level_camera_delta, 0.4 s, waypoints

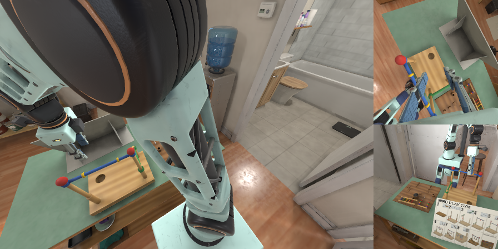R -407 408 277, -23 96 14, -33 -21 92, 52. Base. Camera 751, 0 70 71, 100 0 0

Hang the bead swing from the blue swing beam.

R540538591516536516500 B500500500
